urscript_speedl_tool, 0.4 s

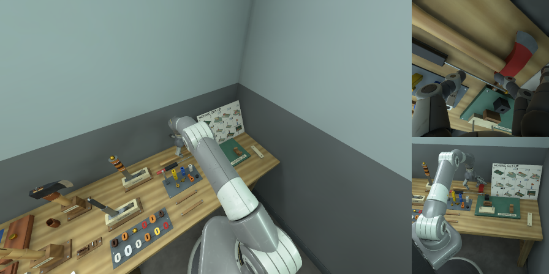R -160 845 639, 8 100 -2, 48 -2 88, 62, tips 0 -45 176, 30 124 157, 0 41 178, -30 125 157. Base. Camera 917, 0 73 68, 100 0 0

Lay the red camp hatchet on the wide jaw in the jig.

speedl(in_tool([-0.022, 0.041, -0.003, -0.08, 0.09, -1.29]), a=5)
rq_move(150)
set_thumb([0.000, 0.000, 0.000])
set_index([0.000, 0.000, 0.000])
set_middle([0.000, 0.000, 0.000])
set_ring([0.000, 0.000, 0.000])
set_base([0.000, 0.000, 0.000])
